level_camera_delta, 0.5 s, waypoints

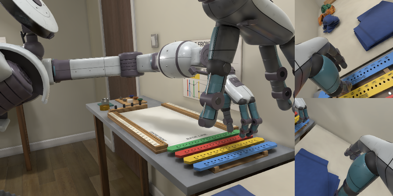R 140 95 348, 0 100 0, 93 0 36, 119, tips 21 -14 152, 30 130 154, 6 130 155. L 262 273 756, 1 100 -2, -44 2 90, 37, tips 22 -29 153, 30 -87 154, 6 -88 155. Camera 363, -1 20 98, 100 6 0

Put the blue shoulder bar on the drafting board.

R500500500t500500500i500500500 L498551489499501499499t500500500i500500500
